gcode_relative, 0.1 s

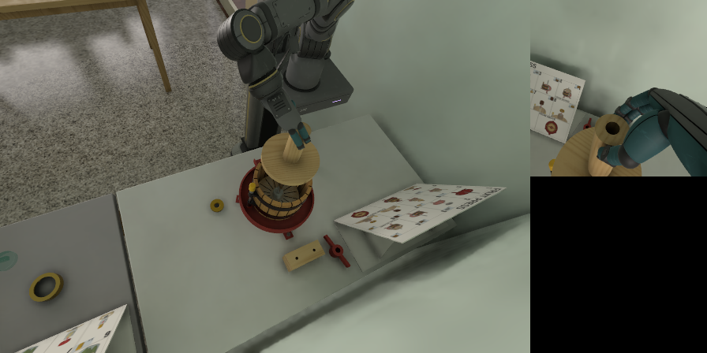R 443 -278 425, 5 50 -87, 100 -10 0, 33, tips 12 15 104, 20 60 105, 4 61 105. Base. Camera 693 -522 832, -39 28 -88, 40 91 11

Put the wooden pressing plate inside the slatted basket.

G91 G1 X0.2 Y0.3 Z-5.0 A0.0 B0.0 C0.0 S18.2
